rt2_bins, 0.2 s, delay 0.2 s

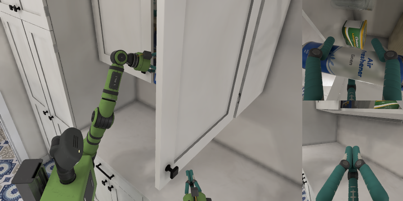R 563 -64 356, -3 98 22, 75 -12 65, 2. L 486 351 632, 89 31 -34, 12 55 82, 78. Camera 393 -653 1089, 3 84 -55, 100 -3 0

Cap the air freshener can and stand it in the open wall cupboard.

0 136 120 153 144 137 123 255 156 137 120 128 121 128 83
